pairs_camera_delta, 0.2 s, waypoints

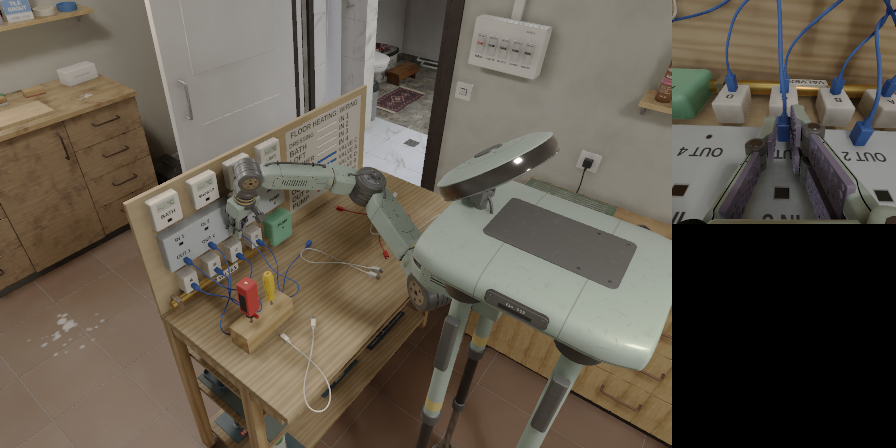R -302 17 1456, -26 62 74, -61 49 -62, 13. Base. Camera 1919, 1 -79 -62

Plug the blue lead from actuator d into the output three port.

position x=-4 y=-4 z=+5 rotation rx=-0.4 ry=-0.2 rz=-0.3 grip=-13 | base forward=+0 left=+0 turn_left=+0.0
